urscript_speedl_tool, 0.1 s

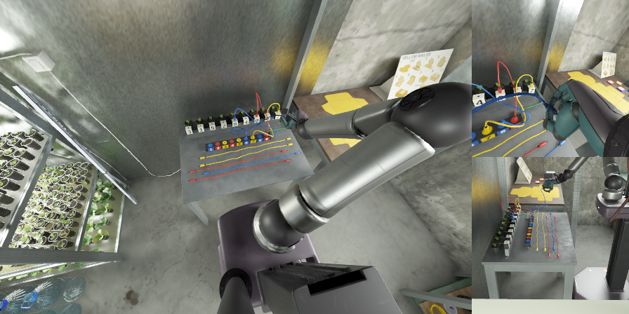R 270 611 584, -22 90 38, 54 -21 81, 1, tips 18 35 106, 19 56 109, 6 45 63, -10 43 56, -22 42 51. Base. Head -12 58. Camera 854, 0 85 53, 100 0 0

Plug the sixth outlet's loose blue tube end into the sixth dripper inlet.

speedl(in_tool([0.127, 0.106, 0.111, -0.33, 0.62, 0.55]), a=5)
rq_move(255)
set_thumb([0.000, 0.000, 0.000])
set_index([0.005, -0.005, -0.014])
set_middle([0.000, 0.000, 0.000])
set_ring([0.000, 0.000, 0.000])
set_little([0.000, 0.000, 0.000])
set_base([0.000, 0.000, 0.00])
set_head([0.00, 0.00])
